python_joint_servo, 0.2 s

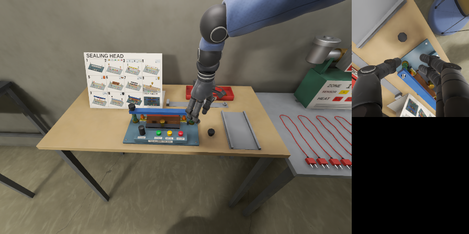R joints 129 34 -125 125 -63 19 45, 622 -150 120, 0 1 -100, -67 75 1, 44, tips 0 -34 177, 15 32 178, -15 33 178. Torso joints 603. Base. Head -4 43. Camera 138 -11 574, 72 -5 -69, -7 -100 0
arm.servo_j([2.245, 0.585, -2.174, 2.182, -1.093, 0.339, 0.781])
arm.gripper.move(0.044)
arm.move_thumb(0.000, -0.034, 0.177)
arm.move_index(0.015, 0.032, 0.178)
arm.move_middle(-0.015, 0.033, 0.178)
torso.move(0.603)
base.move(0.000, 0.000, 0.000)
head.move(-0.070, 0.758)

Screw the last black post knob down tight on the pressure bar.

arm.servo_j([2.225, 0.664, -2.198, 2.220, -1.125, 0.287, 0.489])
arm.gripper.move(0.045)
arm.move_index(0.015, 0.033, 0.178)
arm.move_middle(-0.015, 0.032, 0.178)
